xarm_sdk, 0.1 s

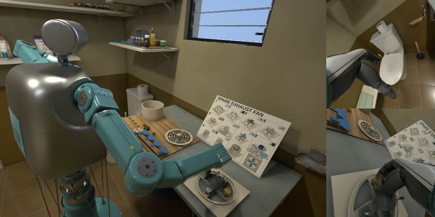R 377 -562 44, 0 0 -100, 91 42 0, 22, tips 14 29 124, 24 66 125, 6 66 125. L 365 446 157, 0 0 -100, -91 -42 0, 96, tips 15 12 123, 21 -106 124, 4 -106 125. Base. Camera -194 -767 627, 69 59 -42, 66 -75 4
right.set_servo_cartesian([377.5, -562.1, 44.4, -179.8, -0.1, 115.1])
right.set_gripper_position(196)
right.move_thumb(14.4, 28.6, 123.8)
right.move_index(23.7, 65.9, 125.1)
right.move_middle(6.2, 65.6, 124.6)
left.set_servo_cartesian([365.4, 446.3, 156.8, -180.0, -0.2, -64.9])
left.set_gripper_position(850)
left.move_thumb(15.2, 11.9, 123.1)
left.move_index(21.2, -105.6, 124.3)
left.move_middle(4.1, -106.2, 125.3)
base.move(0.0, 0.0, 0.0)

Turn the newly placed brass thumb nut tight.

right.set_servo_cartesian([378.3, -562.6, 45.7, -179.8, 0.1, 133.4])
right.set_gripper_position(135)
right.move_thumb(15.8, 35.6, 122.3)
right.move_index(23.3, 62.9, 124.1)
right.move_middle(6.2, 63.6, 124.1)
left.set_servo_cartesian([365.5, 446.2, 156.7, -180.0, -0.2, -64.9])
